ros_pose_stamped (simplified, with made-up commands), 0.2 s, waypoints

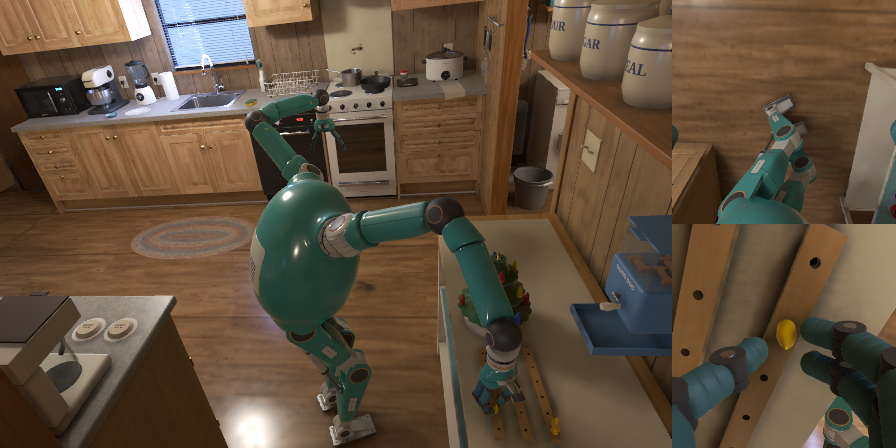R 237 -718 48, 0 1 -100, -100 1 0, 19, tips 0 -18 145, 12 18 147, -12 18 147. L 237 524 270, 0 0 -100, 89 -46 0, 126, tips 0 75 145, 12 -74 147, -12 -74 147. Base. Camera -233 -1244 1000, 22 82 -53, 94 -32 -12
right_pose: {position: {x: 0.2367, y: -0.7182, z: 0.0480}, orientation: {x: -0.704, y: 0.711, z: 0.001, w: 0.003}}
right_gripper: {position: 0.0190}
right_thumb: {thumb_x: 0.0000, thumb_y: -0.0184, thumb_z: 0.1453}
right_index: {index_x: 0.0115, index_y: 0.0178, index_z: 0.1466}
right_middle: {middle_x: -0.0115, middle_y: 0.0176, middle_z: 0.1466}
left_pose: {position: {x: 0.2372, y: 0.5244, z: 0.2698}, orientation: {x: -0.853, y: -0.522, z: 0.001, w: 0.001}}
left_gripper: {position: 0.1261}
left_thumb: {thumb_x: 0.0000, thumb_y: 0.0751, thumb_z: 0.1454}
left_index: {index_x: 0.0115, index_y: -0.0740, index_z: 0.1466}
left_middle: {middle_x: -0.0115, middle_y: -0.0740, middle_z: 0.1466}
base: {forward: 0.0000, left: 0.0000, turn_left: 0.000}

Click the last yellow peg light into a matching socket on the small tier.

right_pose: {position: {x: 0.2367, y: -0.7182, z: 0.0420}, orientation: {x: -0.704, y: 0.711, z: 0.001, w: 0.003}}
right_gripper: {position: 0.0099}
right_thumb: {thumb_x: 0.0000, thumb_y: -0.0134, thumb_z: 0.1453}
right_index: {index_x: 0.0115, index_y: 0.0128, index_z: 0.1466}
right_middle: {middle_x: -0.0115, middle_y: 0.0126, middle_z: 0.1466}
left_pose: {position: {x: 0.2372, y: 0.5246, z: 0.2697}, orientation: {x: -0.853, y: -0.522, z: 0.001, w: 0.001}}
